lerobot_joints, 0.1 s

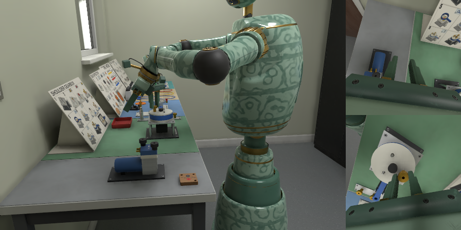R joints 92 4 -98 78 118 -98 136, 472 35 964, 0 0 -100, 51 86 0, 24. L joints 70 73 -68 128 79 -95 -82, 477 347 1037, 56 13 -82, 24 -97 1, 28. Torso joints 359. Base. Camera 115 1210 1268, 21 -94 -28, -98 -21 -3
{"right_j1.pos": 92.4, "right_j2.pos": 3.8, "right_j3.pos": -97.7, "right_j4.pos": 78.2, "right_j5.pos": 118.2, "right_j6.pos": -97.7, "right_j7.pos": 135.5, "right_grip.pos": 22, "left_j1.pos": 70.4, "left_j2.pos": 73.4, "left_j3.pos": -67.8, "left_j4.pos": 128.3, "left_j5.pos": 79.1, "left_j6.pos": -94.6, "left_j7.pos": -81.9, "left_grip.pos": 26, "t1.pos": 359.3, "forward.pos": 0.0, "left.pos": 0.0, "turn_left.pos": 0.0}

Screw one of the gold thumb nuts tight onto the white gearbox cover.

{"right_j1.pos": 95.6, "right_j2.pos": 3.5, "right_j3.pos": -102.2, "right_j4.pos": 78.6, "right_j5.pos": 119.8, "right_j6.pos": -93.3, "right_j7.pos": 161.3, "right_grip.pos": 0, "left_j1.pos": 70.5, "left_j2.pos": 73.2, "left_j3.pos": -67.8, "left_j4.pos": 128.2, "left_j5.pos": 79.2, "left_j6.pos": -94.8, "left_j7.pos": -81.8, "left_grip.pos": 26, "t1.pos": 359.2, "forward.pos": 0.0, "left.pos": 0.0, "turn_left.pos": 0.0}
